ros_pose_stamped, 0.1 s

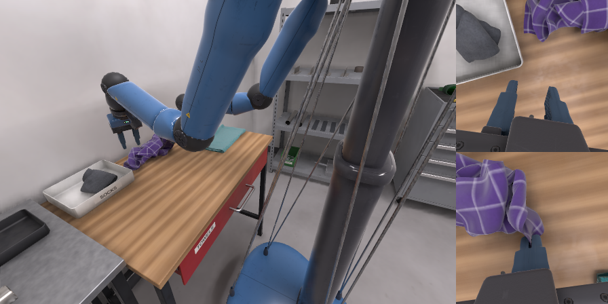R 643 -108 912, 47 1 -88, -2 -100 -2, 2. L 612 135 1020, 24 -10 -97, -43 -91 -1, 38. Base. Camera -43 548 1361, 43 -75 -50, -88 -48 -4
right_pose: {position: {x: 0.6434, y: -0.1075, z: 0.9123}, orientation: {x: -0.970, y: 0.010, z: -0.241, w: 0.005}}
right_gripper: {position: 0.0018}
left_pose: {position: {x: 0.6124, y: 0.1349, z: 1.0202}, orientation: {x: 0.967, y: -0.216, z: 0.129, w: 0.025}}
left_gripper: {position: 0.0379}
base: {forward: 0.0000, left: 0.0000, turn_left: 0.000}

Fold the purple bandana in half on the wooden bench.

right_pose: {position: {x: 0.6005, y: -0.1097, z: 0.9350}, orientation: {x: -0.971, y: 0.043, z: -0.233, w: 0.011}}
right_gripper: {position: 0.0000}
left_pose: {position: {x: 0.5927, y: 0.1483, z: 1.0159}, orientation: {x: 0.965, y: -0.233, z: 0.120, w: 0.029}}
base: {forward: 0.0000, left: -0.0001, turn_left: 0.000}
